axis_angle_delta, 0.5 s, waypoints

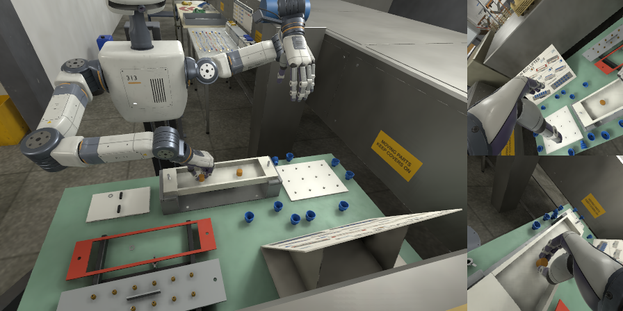R 417 150 99, 1 1 -100, -35 94 1, 13, tips 14 32 124, 23 59 125, 7 61 124, -10 43 56, -22 42 51. L 399 420 402, 0 0 -100, -100 0 0, 96, tips 15 12 123, 21 -106 124, 4 -106 125, -13 -107 122, -28 -104 102. Base. Camera 990 97 690, -73 21 -65, 24 97 5

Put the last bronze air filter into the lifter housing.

right rotation: -0.51 0.82 -0.25 1.0; gripper: 3.1; thumb: 0.1 -0.9 0.0; index: 0.0 0.9 0.0; middle: 0.0 0.9 0.0; ring: 0.0 -0.2 0.5; little: 0.0 -0.1 0.4
left position: 0.2 0.2 -0.1; rotation: -0.49 0.86 -0.13 0.1
base: -0.1 0.0 0.0
